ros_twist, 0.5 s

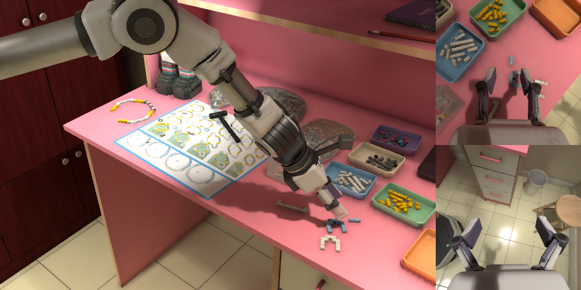R 624 -328 128, 43 62 -66, 87 -49 11, 96. L 779 228 47, 61 -6 -79, -10 -100 0, 46. Camera 495 -443 673, 5 82 -56, 100 -9 -4

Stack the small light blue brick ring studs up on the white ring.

right_twist: {linear: {x: 0.000, y: -0.001, z: 0.000}, angular: {x: 0.00, y: 0.00, z: 0.00}}
right_gripper: {position: 0.096}
left_twist: {linear: {x: 0.008, y: -0.032, z: -0.010}, angular: {x: 0.00, y: -0.01, z: 0.00}}
left_gripper: {position: 0.046}
